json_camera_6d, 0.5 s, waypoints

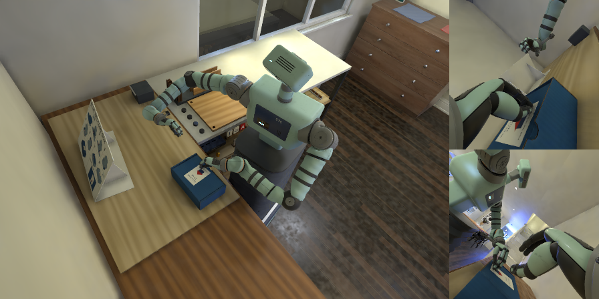R -234 -79 1382, 57 80 18, 49 -16 -86, 29, tips 13 19 105, 17 60 105, 3 61 105. L -113 85 1376, -63 38 67, 75 50 42, 0, tips 12 -38 103, 18 -44 105, 3 -40 105. Base. Camera 2050, 9 -61 -79
{"right": {"position": [-0.234, -0.079, 1.382], "rotation": [0.655, -0.580, 0.484, 0.493, -0.157, -0.856], "gripper": 0.029, "thumb": [0.013, 0.019, 0.105], "index": [0.017, 0.060, 0.105], "middle": [0.003, 0.061, 0.105]}, "left": {"position": [-0.113, 0.085, 1.376], "rotation": [0.174, -0.775, 0.607, 0.754, 0.502, 0.424], "gripper": 0.000, "thumb": [0.012, -0.038, 0.103], "index": [0.018, -0.044, 0.105], "middle": [0.003, -0.040, 0.105]}, "base": [0.000, 0.000, 0.000]}

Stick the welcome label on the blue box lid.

{"right": {"position": [-0.234, -0.079, 1.382], "rotation": [0.655, -0.581, 0.484, 0.493, -0.157, -0.856], "gripper": 0.030, "thumb": [0.013, 0.018, 0.105], "index": [0.017, 0.060, 0.105], "middle": [0.003, 0.060, 0.105]}, "left": {"position": [-0.160, 0.113, 1.350], "rotation": [0.174, -0.775, 0.607, 0.755, 0.501, 0.424], "gripper": 0.000, "thumb": [0.013, -0.042, 0.102], "index": [0.017, -0.039, 0.103], "middle": [0.003, -0.038, 0.104]}, "base": [0.000, 0.000, 0.000]}
